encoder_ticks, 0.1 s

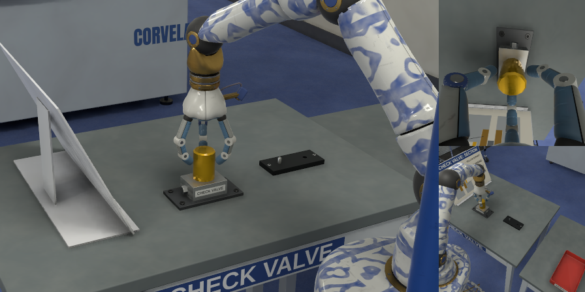R joints -16 36 4 84 -4 60 -134, 560 162 95, 1 -1 -100, -90 43 -1, 54, tips 0 -36 146, 30 18 146, -30 17 147. Torso joints 503. Base. Camera -631 808 738, 79 -45 -42, -49 -87 3
1870,2455,2093,3003,2007,2735,521,54,0,-36,146,30,18,146,-30,17,147,503,0,0,2048

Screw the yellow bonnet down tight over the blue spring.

1909,2458,2148,3002,1975,2736,235,55,0,-36,147,31,18,147,-30,18,147,503,0,0,2048
